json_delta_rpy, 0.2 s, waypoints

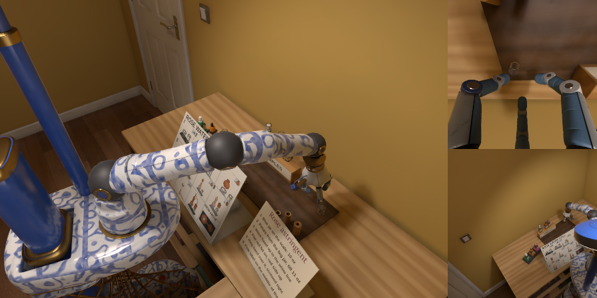R 713 -51 99, 23 -1 -97, 29 96 5, 49, tips 0 -33 147, 28 16 147, -28 16 147. Base. Camera 217 -645 978, 19 71 -68, 96 -29 -4

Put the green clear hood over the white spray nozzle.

{"arm": {"position": {"x": 12.0, "y": -23.1, "z": -23.5}, "rotation": {"roll": -3.2, "pitch": 3.7, "yaw": 14.9}, "thumb": {"thumb_x": 0.0, "thumb_y": -0.3, "thumb_z": 0.2}, "index": {"index_x": -0.6, "index_y": -0.5, "index_z": 0.0}, "middle": {"middle_x": -0.1, "middle_y": 0.0, "middle_z": -0.1}}}
